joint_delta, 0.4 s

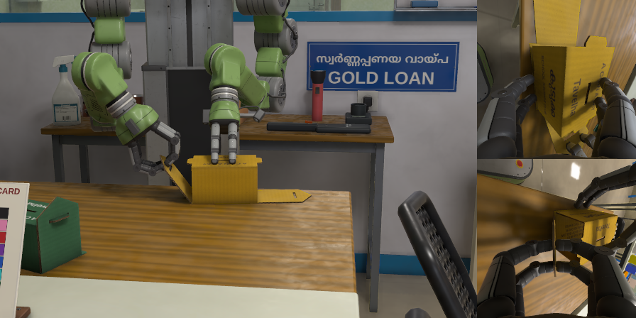R joints -5 -2 38 87 158 149 53, 478 -15 71, 0 59 -81, 0 81 59, 0, tips 18 -10 130, 18 4 130, -18 4 129, -18 -10 129. L joints -22 -45 64 100 25 -110 -126, 442 100 56, 50 -1 -87, 87 -1 50, 103, tips 18 75 146, 18 -44 152, -18 -43 152, -18 75 146. Torso joints 618. Base. Camera 1882 120 442, -97 1 -25, 1 100 -1

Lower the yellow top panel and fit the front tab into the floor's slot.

R500499499503502496503500t500515488i499481487m499478481r499522482 L504506503486510491502474t500496501i500510499m500509499r500494502 B500500500
